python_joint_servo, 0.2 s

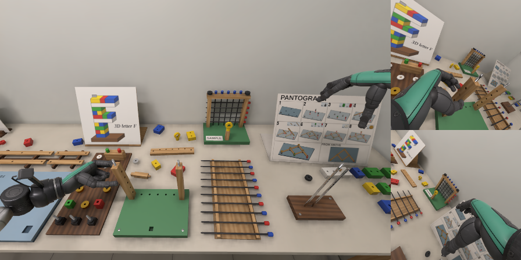R joints 31 59 8 101 77 -85 -15, 502 -398 1108, 13 7 -99, 89 44 14, 96, tips 15 -12 123, 21 106 124, 4 106 125, -13 107 122, -28 104 102. L joints -13 45 7 99 120 -50 -6, 428 252 903, -1 -94 -34, -100 1 0, 27, tips 15 -25 124, 24 -67 125, 6 -67 125, -10 -43 56, -22 -42 51. Torso joints 289. Base. Head 0 35. Camera 123 0 1354, 77 0 -64, 0 -100 0
right.servo_j([0.545, 1.026, 0.138, 1.757, 1.345, -1.492, -0.265])
right.gripper.move(0.096)
right.move_thumb(0.015, -0.012, 0.123)
right.move_index(0.021, 0.106, 0.124)
right.move_middle(0.004, 0.106, 0.125)
right.move_ring(-0.013, 0.107, 0.122)
right.move_little(-0.028, 0.104, 0.102)
left.servo_j([-0.222, 0.791, 0.122, 1.737, 2.091, -0.873, -0.112])
left.gripper.move(0.027)
left.move_thumb(0.015, -0.025, 0.124)
left.move_index(0.024, -0.067, 0.125)
left.move_middle(0.006, -0.067, 0.125)
left.move_ring(-0.010, -0.043, 0.056)
left.move_little(-0.022, -0.042, 0.051)
torso.move(0.289)
base.move(0.000, 0.000, 0.000)
head.move(0.000, 0.618)

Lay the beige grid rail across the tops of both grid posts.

right.servo_j([0.547, 1.026, 0.136, 1.755, 1.345, -1.491, -0.266])
left.servo_j([-0.183, 0.876, 0.134, 1.723, 2.054, -0.877, -0.059])
left.gripper.move(0.042)
left.move_thumb(0.015, -0.017, 0.124)
left.move_index(0.024, -0.076, 0.125)
left.move_middle(0.006, -0.076, 0.125)
left.move_ring(-0.010, -0.042, 0.059)
left.move_little(-0.022, -0.041, 0.054)
